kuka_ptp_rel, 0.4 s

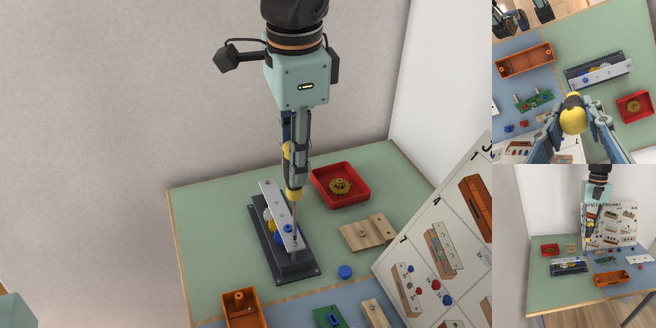R joints -8 24 17 85 -7 71 30, 514 187 252, 0 1 -100, 6 100 1, 31. Torso joints 320. Base. Camera 362 -263 652, 14 76 -64, 97 -24 -7

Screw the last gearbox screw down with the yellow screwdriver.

PTP_REL {A1 6.41, A2 0.88, A3 9.25, A4 0.43, A5 -4.40, A6 0.30, A7 -42.88}
GRIP(25.1)
